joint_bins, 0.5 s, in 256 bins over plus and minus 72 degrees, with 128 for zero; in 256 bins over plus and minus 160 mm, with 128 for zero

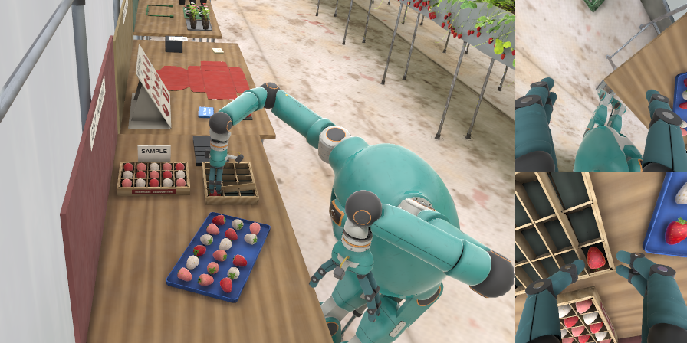R joints 102 94 -70 114 102 -88 -21, 453 -336 71, 0 0 -100, 42 91 0, 45, tips 0 -32 146, 12 30 147, -12 29 147. L joints 140 111 -87 111 -66 110 -21, 376 412 226, 0 0 -100, 59 -81 0, 126, tips 0 75 145, 12 -74 147, -12 -74 147. Torso joints 394. Camera 904 1157 1027, -32 -81 -50, -94 32 8

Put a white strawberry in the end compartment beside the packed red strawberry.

143 103 122 141 128 128 231 94 128 130 128 128 128 128 128 128 128 128 128 128 128 128 128 128 255 128 128 128 128 128 128 128 128 128 128
